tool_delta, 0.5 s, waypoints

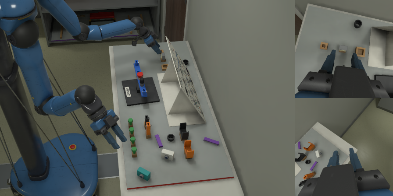R -102 1048 840, 55 73 -40, -59 0 -81, 33. L 69 1245 1711, 56 83 7, 12 -1 -99, 48. Base. Camera 1348, 0 70 72, 100 0 0

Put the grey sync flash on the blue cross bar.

R500501500500500500500 L503498559501501499500 B500500500
